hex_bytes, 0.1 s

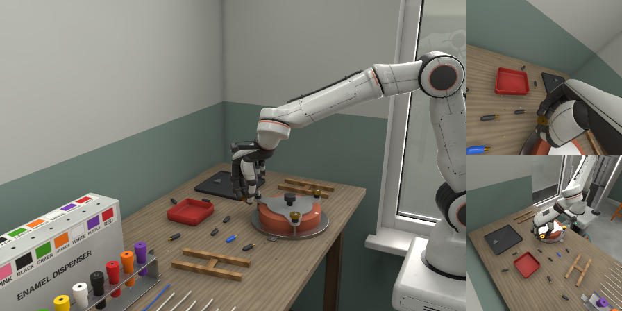R 32 563 1246, 0 100 -1, -41 1 91, 19, tips 20 46 176, 34 85 178, 9 88 178, -14 61 80, -31 59 73. Base. Camera 648, 0 33 95, 100 1 0

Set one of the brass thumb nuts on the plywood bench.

84C7CE84A7F680397AF7A800800800800800800800800800800800800800800800800800800
